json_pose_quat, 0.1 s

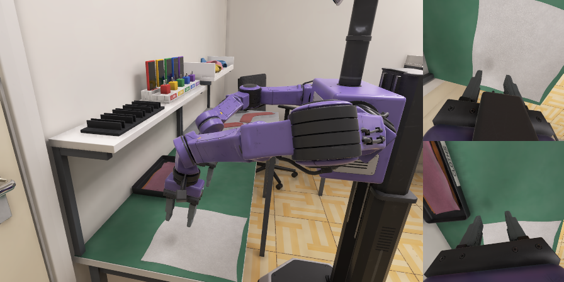R 497 89 803, 15 -1 -99, -99 2 -15, 50. L 503 305 803, 15 0 -99, -99 2 -15, 50. Base. Camera 310 873 1254, 18 -92 -35, -98 -19 2
{"right": {"position": [0.497, 0.089, 0.803], "rotation": [0.050, -0.699, 0.711, -0.055], "gripper": 0.050}, "left": {"position": [0.503, 0.305, 0.803], "rotation": [0.054, -0.699, 0.711, -0.055], "gripper": 0.050}, "base": [0.000, 0.000, 0.000]}

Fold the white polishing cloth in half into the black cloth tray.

{"right": {"position": [0.476, 0.134, 0.797], "rotation": [0.031, -0.700, 0.712, -0.033]}, "left": {"position": [0.484, 0.350, 0.796], "rotation": [0.031, -0.700, 0.713, -0.029]}}
